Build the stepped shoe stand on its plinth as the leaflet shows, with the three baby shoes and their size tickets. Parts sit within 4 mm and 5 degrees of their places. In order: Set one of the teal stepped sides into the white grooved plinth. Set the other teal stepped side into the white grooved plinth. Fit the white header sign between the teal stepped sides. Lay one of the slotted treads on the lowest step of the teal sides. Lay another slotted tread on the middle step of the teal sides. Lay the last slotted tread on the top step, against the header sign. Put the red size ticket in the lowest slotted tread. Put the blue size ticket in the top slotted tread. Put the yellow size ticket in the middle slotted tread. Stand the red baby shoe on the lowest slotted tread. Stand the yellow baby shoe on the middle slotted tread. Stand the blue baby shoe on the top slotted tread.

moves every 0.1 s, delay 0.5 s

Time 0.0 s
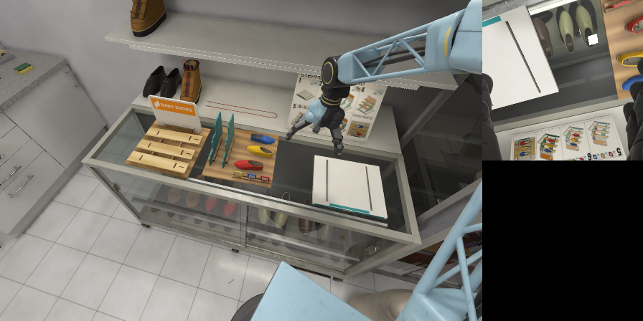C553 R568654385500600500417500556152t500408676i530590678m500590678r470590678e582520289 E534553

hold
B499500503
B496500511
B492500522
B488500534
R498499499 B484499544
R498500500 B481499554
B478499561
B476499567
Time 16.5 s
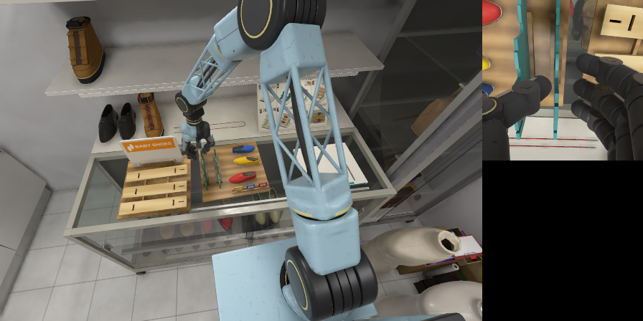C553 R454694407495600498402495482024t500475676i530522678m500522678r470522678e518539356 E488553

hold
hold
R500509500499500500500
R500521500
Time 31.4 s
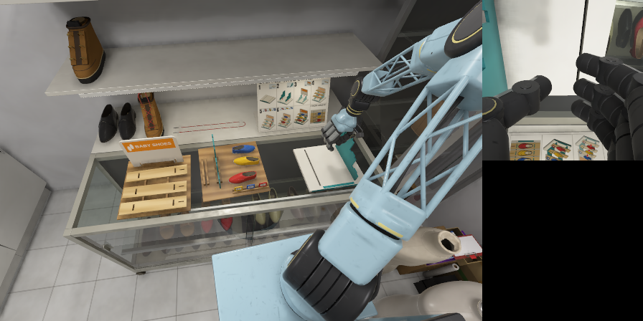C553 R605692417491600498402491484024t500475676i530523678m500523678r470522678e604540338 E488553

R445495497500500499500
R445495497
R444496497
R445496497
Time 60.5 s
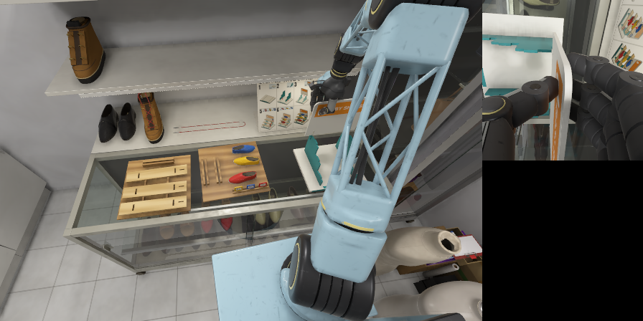C553 R589662439497600509483490598000t500486675i530509677m500509678r470508678e564525341 E488553

R500509500
R500508500
R500508500
R500507499
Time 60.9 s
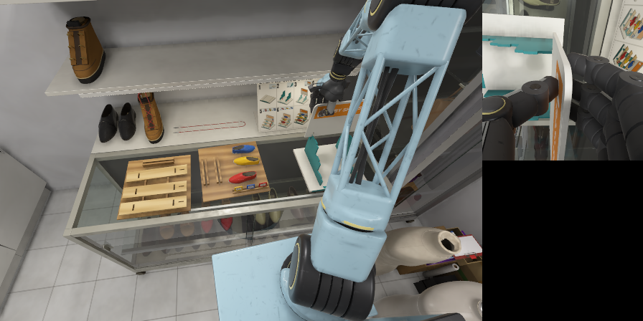C553 R589665438497600509483490598000t500486675i530509677m500509678r470508678e564526343 E488553

R500506499
R500503500
R500501500
hold
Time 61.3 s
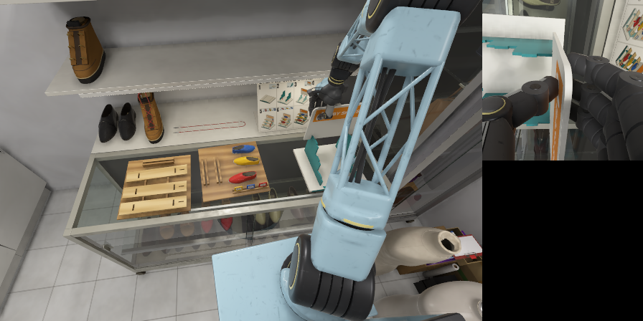C553 R589669438497600509483490598000t500486675i530509677m500509678r470508678e565528345 E488553

hold
R500504500
R500510500
R499512499
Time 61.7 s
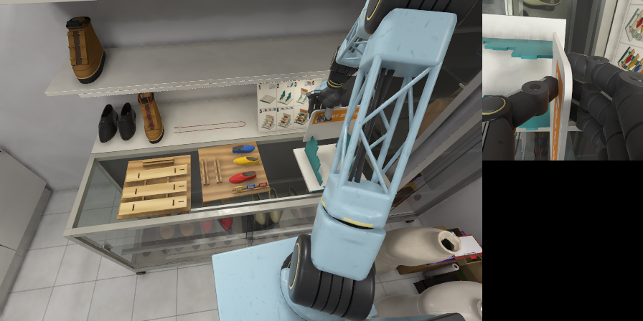C553 R589672438497600509483490598000t500486675i530509677m500509678r470508678e565529346 E488553

R499511499
R499508499
R500505500
R500502500
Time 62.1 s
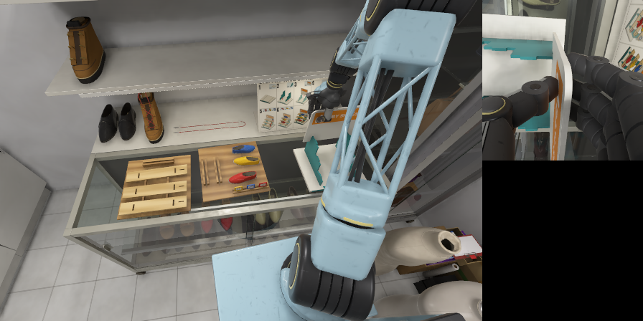C553 R589674438497600510483490598000t500486675i530509677m500509678r470508678e565529347 E488553

R500502499500500499500
hold
hold
Rt500517493i500492498m500490496r500488495
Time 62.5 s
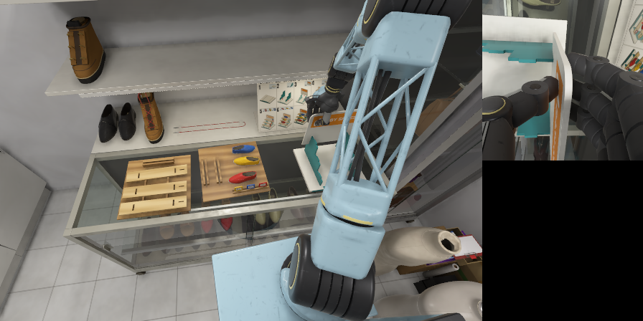C553 R589678438497600510483490598000t500486675i530510677m500509678r470508678e566531349 E488553

Rt500506498i500497499m500497499r500496498
Rt500499500i500501500m500501500r500501500
R500503500500500500500
Rt500499500
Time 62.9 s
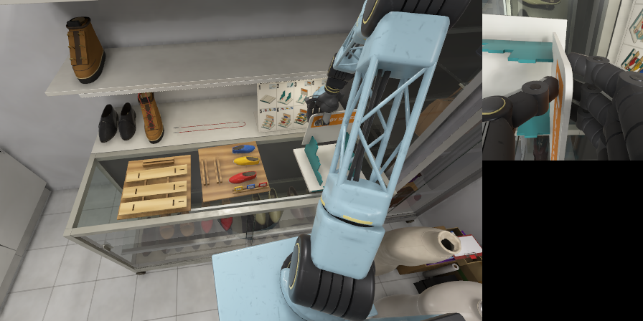C553 R589678438498599510483490598000t500486675i530510678m500509678r470508678e566531349 E488553

Ri500501500m500501500r500501500
Rt500497500i500503500m500503500r500503500
Rt500492500i500509500m500510500r500509500
Rt500487500i500511500m500513500r500514500
Rt500491500m500510500r500511500
Rt500496501
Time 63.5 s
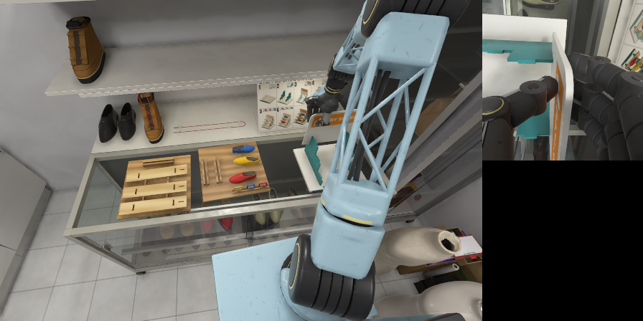C553 R589679438497599510483490598004t500483675i530511678m500510678r470510678e566531349 E488553

hold
Rt500501501
Rt500501500
hold
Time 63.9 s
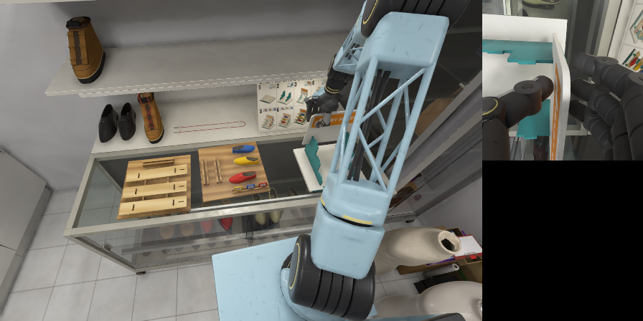C553 R589679438498599510483490598022t500475675i530520678m500520678r470520678e566531349 E488553

hold
hold
R500490499
R499478499
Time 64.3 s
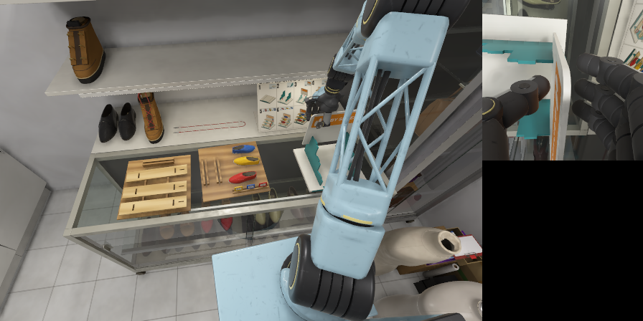C553 R589679438498600510483490598027t500473676i530523678m500523678r470523678e566531349 E488553

R498464499
R494458497t500499500i500502500m500502500r500502500
R480463492t500495500i500506500m500505500r500505500
R464476485t500492500i500509500m500509500r500509500
R452490480t500489500i500511500m500511500r500511500
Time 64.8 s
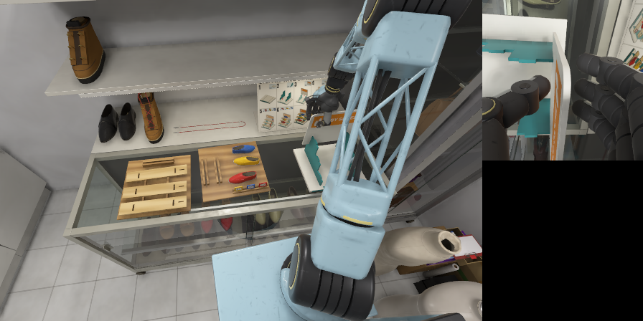C553 R589676438498600510483490598026t500474676i530523678m500523678r470523678e566531348 E488553

R449499479499500500500t500488500i500511500m500512500r500512500
R449505479t500488500i500512500m500512500r500512500
R449508479499501500500t500490500i500509500m500509500
R449511479
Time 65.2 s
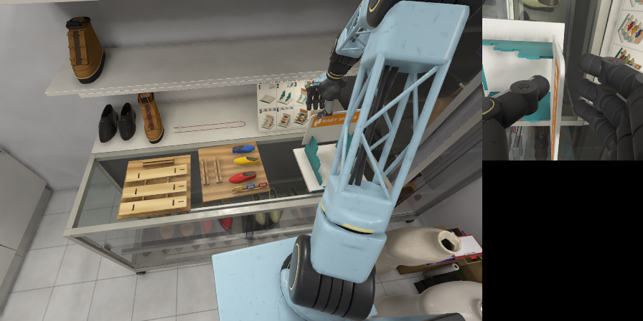C553 R583661436498599510483490598031t500472676i530526678m500526678r470526678e561523340 E488553

R449512479499500500500
R450514479
R451514480499500500500
R451514480
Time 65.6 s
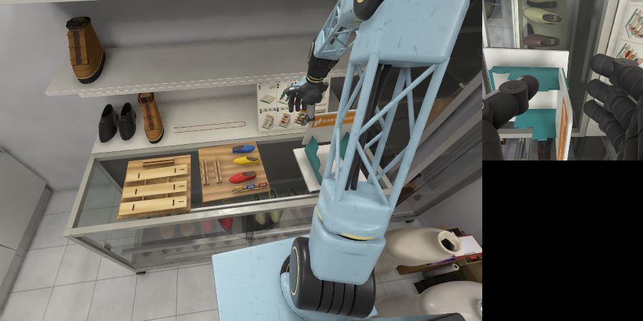C553 R562661427498600510483490598057t500459676i530539678m500540678r470540678e552518333 E488553

R450515480499501501500
R450516479
R451516480499500500500
R451516480499500500500
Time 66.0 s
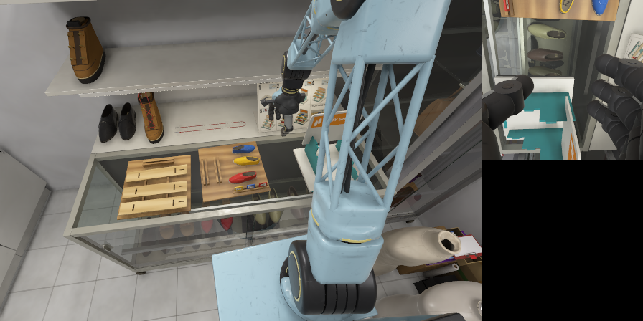C553 R541666419499600509483491598065t500455676i530543678m500543678r470543678e543516330 E488553

R451517480
R451517479499501500500
R451517480
R451517480
